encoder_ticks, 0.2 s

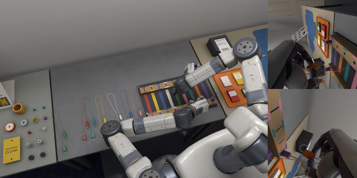R joints 98 29 -134 111 44 -108 74, 499 -317 921, -15 -89 -44, 99 -14 -5, 4, tips 18 32 106, 18 59 108, 7 44 66, -10 42 59, -22 41 54. L joints 54 12 -89 125 16 -53 -19, 340 -193 952, 70 -40 -59, 47 88 -4, 2, tips 18 -34 105, 18 -58 107, 7 -45 63, -11 -43 56, -22 -42 50. Torso joints 705. Base. Camera 87 291 1936, 41 -19 -89, -41 -91 0
3158,2379,529,3312,2545,814,2886,4,18,32,106,18,59,108,7,44,66,-10,42,59,-22,41,54,2667,2185,1038,3467,2233,1441,1834,2,18,-34,105,18,-58,107,7,-45,63,-11,-43,56,-22,-42,50,705,0,0,2048

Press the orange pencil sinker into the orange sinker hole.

3125,2350,509,3269,2542,788,2923,1,18,33,106,19,55,106,7,44,66,-10,42,59,-21,41,53,2618,2106,1012,3371,2091,1483,1816,0,18,-39,103,19,-52,104,7,-45,64,-11,-44,55,-22,-42,50,706,0,0,2048
